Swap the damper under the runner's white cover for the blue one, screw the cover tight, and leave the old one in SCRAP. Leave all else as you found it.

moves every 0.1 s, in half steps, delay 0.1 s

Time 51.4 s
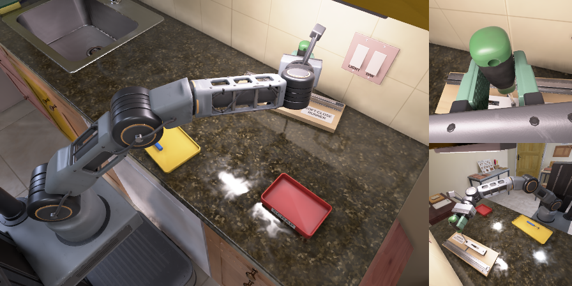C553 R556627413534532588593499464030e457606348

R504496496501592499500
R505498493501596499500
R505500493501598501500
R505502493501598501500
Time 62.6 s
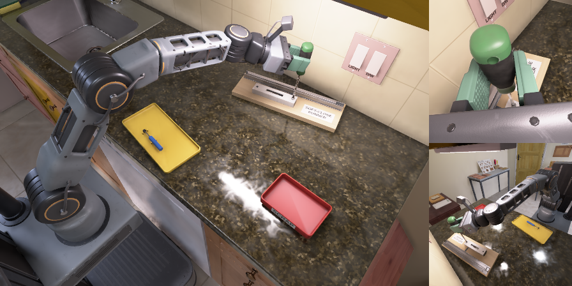C553 R558628411594531512513500401030e441597360

R498506504497428500500
R497506505496430501500
R497506505496430498500
R494506503496428498500
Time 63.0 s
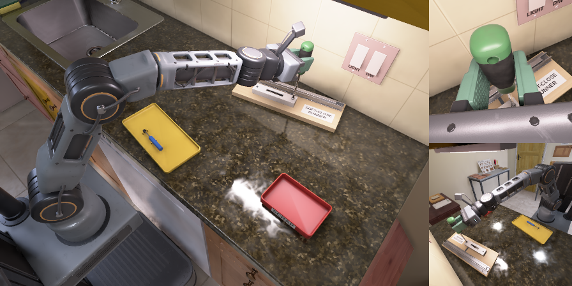C553 R558628412575531559562500421030e443595351

R497506503497430500500
R497506503496432498500
R496506504496436498500
R497504503499442499500
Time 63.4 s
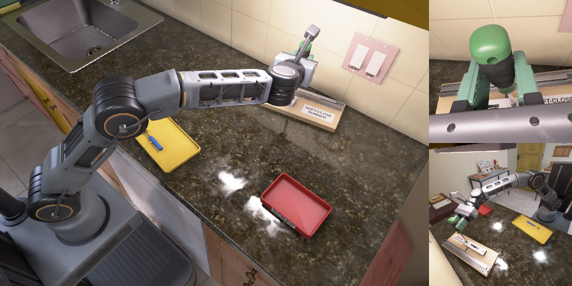C553 R556628413541531586590500457030e453602348

R497504500499460499500
hold
hold
hold
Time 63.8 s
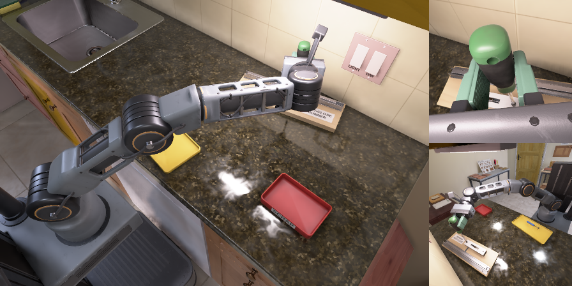C553 R556628413520532593598500479030e463614348

hold
R501498501500508500500
R501492501500518500500
R501488501499538499500
R504488499501560499500
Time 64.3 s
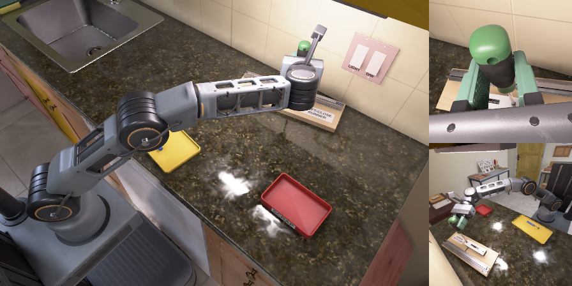C553 R556627413526532591596500472030e460610348

R503492497503580497500
R504498496501592499500
R505500493500596500500
R505500493503598500500
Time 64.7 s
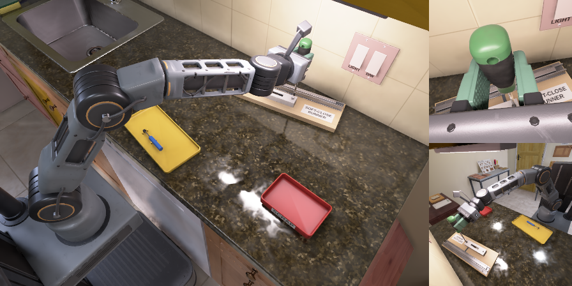C553 R557626412577530557560499420030e441594353

R505500493501598501500
R506498495500596503500
R504502496501586504500
R500502497501574501500
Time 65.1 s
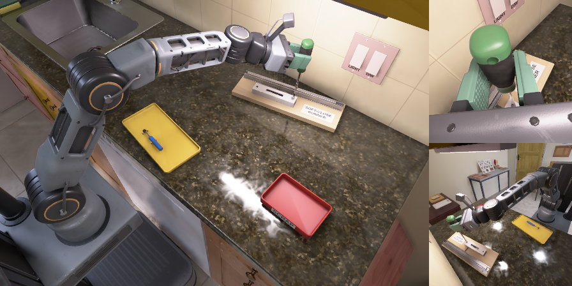C553 R558626411595531492492499400030e444602367

R497502497501554499500
R499506499501536499500
R500508497500516500500
R501512501500496500500
